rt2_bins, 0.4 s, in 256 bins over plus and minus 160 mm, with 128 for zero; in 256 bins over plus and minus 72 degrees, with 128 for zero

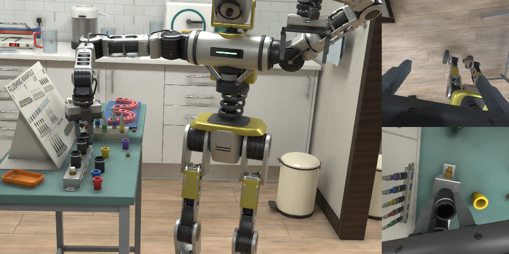R 403 -406 63, 0 0 -100, -67 75 0, 29. L 338 272 389, 0 0 -100, 0 -100 0, 110. Base. Camera 1832 334 626, -92 -24 -30, -27 96 5

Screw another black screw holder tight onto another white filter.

0 127 128 128 128 128 128 152 128 128 128 128 128 128 0 128 128 128
